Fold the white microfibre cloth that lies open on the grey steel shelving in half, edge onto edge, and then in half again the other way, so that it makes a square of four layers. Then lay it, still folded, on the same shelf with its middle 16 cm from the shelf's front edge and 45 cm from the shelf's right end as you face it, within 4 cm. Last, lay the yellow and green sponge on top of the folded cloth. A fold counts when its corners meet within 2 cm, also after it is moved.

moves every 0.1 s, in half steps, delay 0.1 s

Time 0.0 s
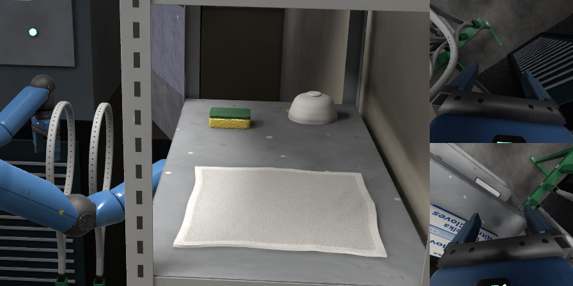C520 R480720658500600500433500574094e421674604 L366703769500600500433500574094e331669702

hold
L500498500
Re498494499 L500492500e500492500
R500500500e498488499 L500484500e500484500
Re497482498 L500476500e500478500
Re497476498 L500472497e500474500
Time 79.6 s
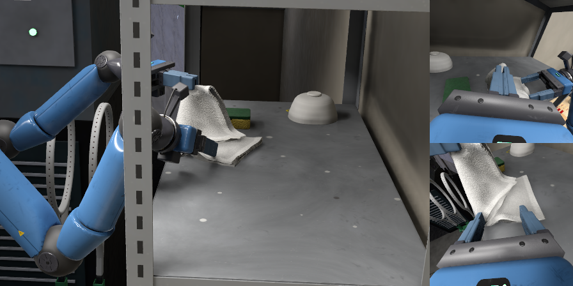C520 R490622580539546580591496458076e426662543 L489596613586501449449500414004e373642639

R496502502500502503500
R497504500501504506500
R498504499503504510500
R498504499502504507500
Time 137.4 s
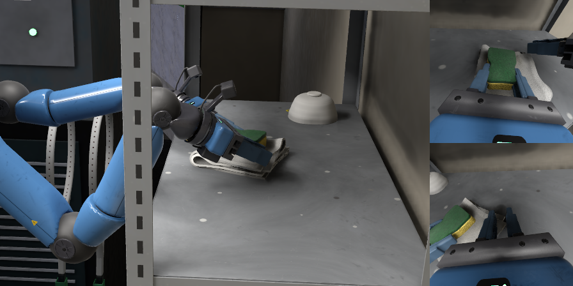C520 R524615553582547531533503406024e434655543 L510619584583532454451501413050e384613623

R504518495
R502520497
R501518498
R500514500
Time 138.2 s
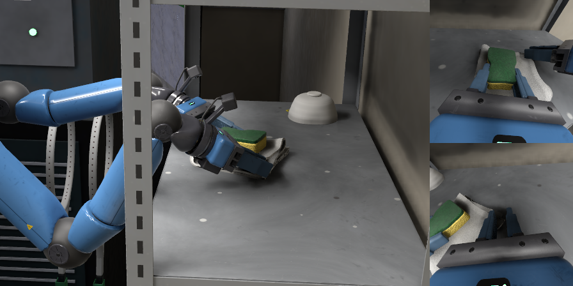C520 R524621553583547531533503406024e431658544 L510619584583532454451501413050e384613623

R500502500503500502500
R500502500505502504492
hold
R500500500500500500485
R500500503
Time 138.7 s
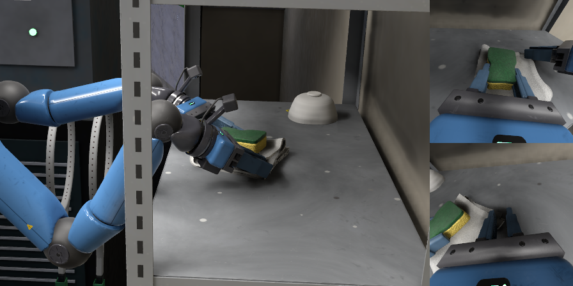C520 R524621553582548531532506406024e431658544 L510619584583532454451501413050e384613623

R498500506500500500479
R498500506
R498502506
R498500506
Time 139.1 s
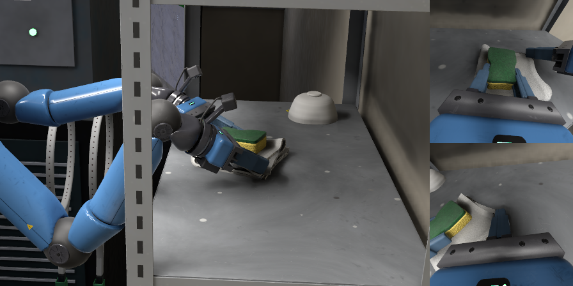C520 R524621554582548531532506406000e431659544 L510619584583532454451501413050e384613623

R498500506
R498500506
hold
hold
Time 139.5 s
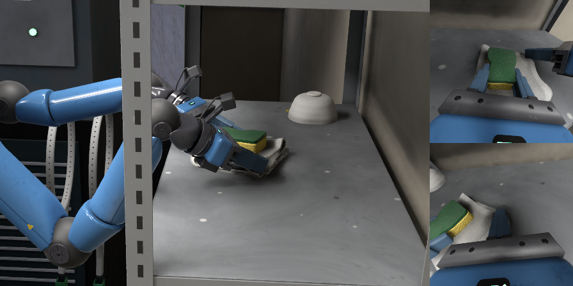C520 R523621555582548531532506406000e430659545 L510619584583532454451501413050e384613623

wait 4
R503502500
hold
hold
hold
R500494500
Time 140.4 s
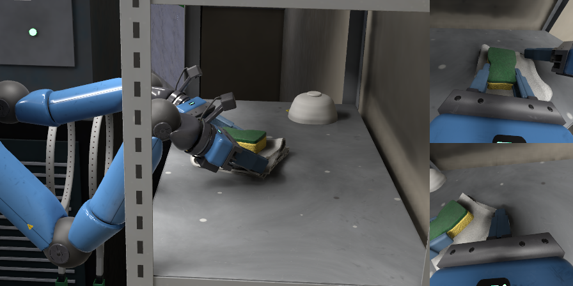C520 R523621555582548531532506406000e430659545 L510619584583532454451501413050e384613623

R500484500
R502478497
R503476492500500500530
R504480488
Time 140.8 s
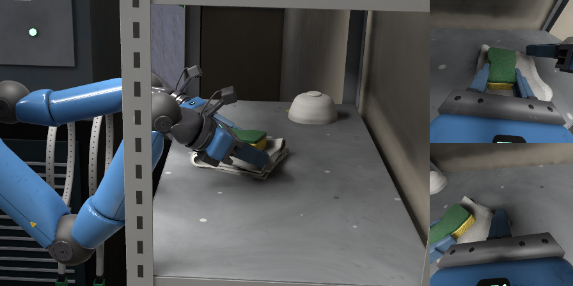C520 R524617554582548531533506406000e433656544 L510619584583532454451501413050e384613623

R504486488
R503494490
hold
hold
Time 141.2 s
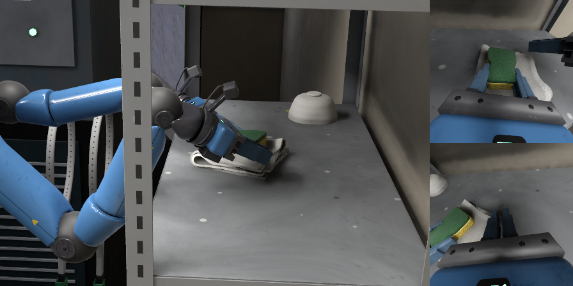C520 R524615552582548531532506406019e434655543 L510619584583532454451501413050e384613623

hold
hold
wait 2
R496502502507494498500
R492506507512490497500
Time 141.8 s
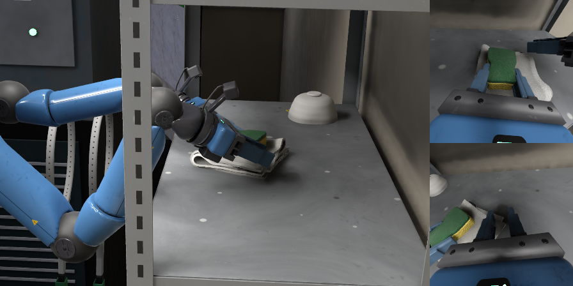C520 R524615552582548531532506406030e434655543 L510619584583532454451501413050e384613623

R495514504510494497500
R497520500
R500520500
R500516500
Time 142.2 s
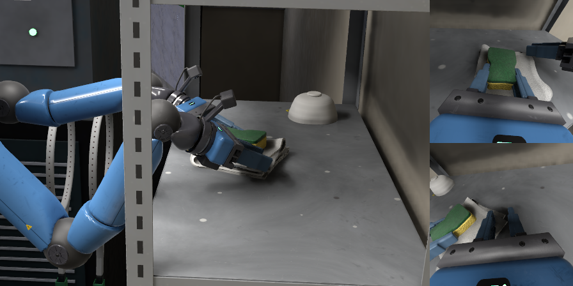C520 R523618553582544538537511408030e431658542 L510619584583532454451501413050e384613623

R500510500500498500500
R500506500
hold
hold
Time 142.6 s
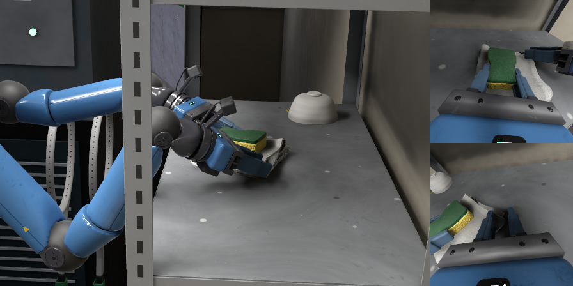C520 R523621553581544538538511408030e429659542 L510619584583532454451501413050e384613623

hold
R500502500
R500502500500500500490
R500502500
R502502501500500500480
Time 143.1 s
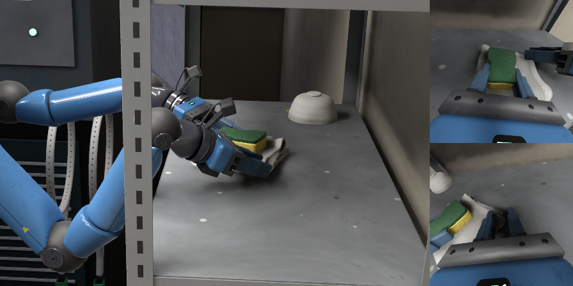C520 R523621553581544538538511408022e429660542 L510619584583532454451501413050e384613623

R499500504
R498500506500500500495
R497502508500500500495
R497502508
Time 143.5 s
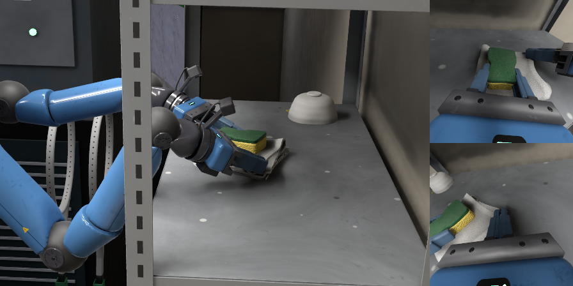C520 R523621555581543539538511408003e429660542 L510619584583532454451501413050e384613623

R496500509
R496500509
hold
hold
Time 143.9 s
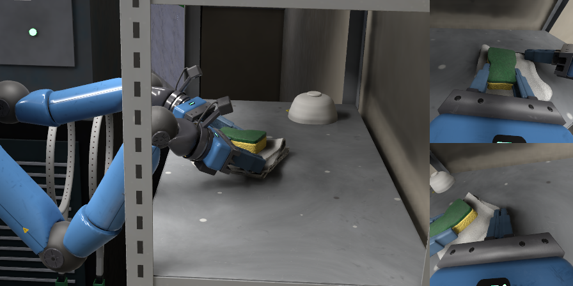C520 R522621556581543538538511408003e429660543 L510619584583532454451501413050e384613623

R502500501
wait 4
R500494500
R500486500
R502480501
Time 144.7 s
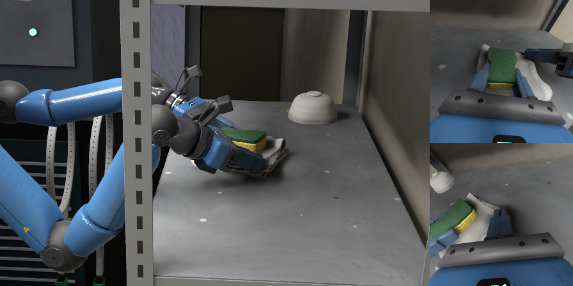C520 R522620556581544539538511408003e429660543 L510619584583532454451501413050e384613623

R502480501
R500484503
R502486504
hold
